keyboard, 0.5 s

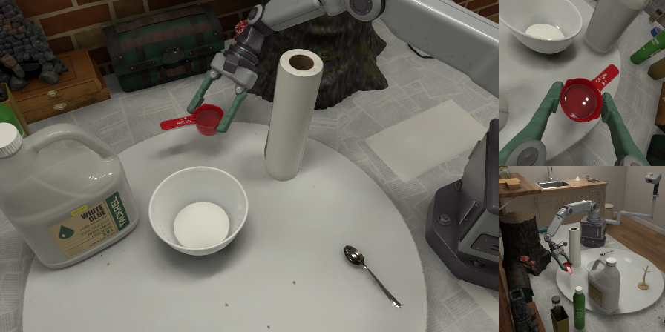R -78 679 653, -50 66 -56, -81 -11 58, 60. Camera 777, 1 79 61, 100 -1 0

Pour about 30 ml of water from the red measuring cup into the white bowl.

> a13 r35 s51 e1 x10
